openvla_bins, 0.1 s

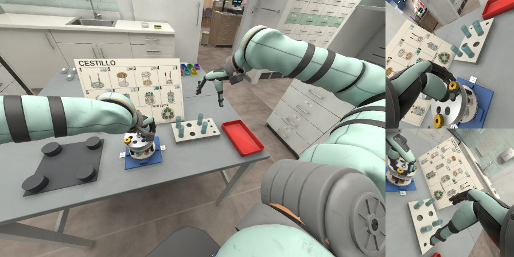R 58 -107 468, -9 70 71, -73 -53 42, 81, tips 13 -10 103, 20 89 104, 6 90 105. L -156 29 485, -9 70 70, -18 68 -71, 15, tips 12 -26 104, 20 -54 105, 6 -54 105. Base. Camera 496, 9 -69 -71

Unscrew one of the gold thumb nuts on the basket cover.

128 128 128 128 128 128 255 128 128 128 128 128 128 128 128 128 128 128 128 131 99 101 3 128 128 128 128 128 128 128 128 128 128 128 128
